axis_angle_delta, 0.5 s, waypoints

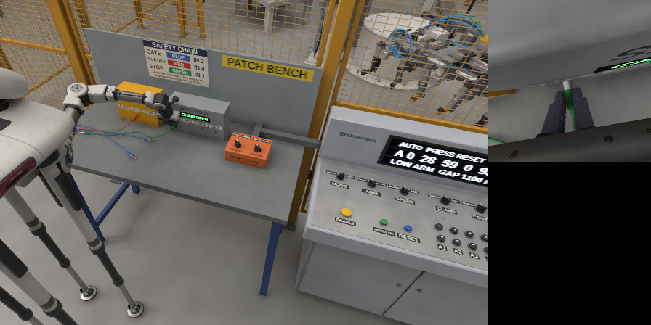R 787 -230 968, 40 1 -92, 1 -100 0, 13. Base. Camera -384 -934 1994, 69 18 -70, 29 -96 4

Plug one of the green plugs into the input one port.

gripper: 3.4
base: 0.0 0.0 0.0
